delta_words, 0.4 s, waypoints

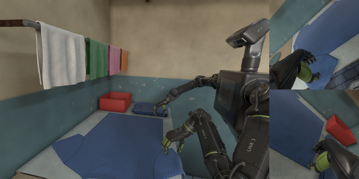R 226 431 1055, 0 100 0, -98 0 21, 41, tips 15 19 124, 21 75 125, 4 76 125, -12 76 122, -28 78 109. L 211 432 599, 1 100 0, 98 -1 -20, 41, tips 15 -19 124, 21 -75 125, 4 -76 125, -12 -76 122, -27 -78 109. Base. Camera 487, 1 21 98, 100 -4 0

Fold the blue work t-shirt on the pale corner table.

R left 1 down 41 away 3 ccw 1 open 1t500500500i500500500m500500500r500500500l500500500 L left 1 down 39 near 2 tipaway 0 open 1t500500500i500500500m500500500l500500500
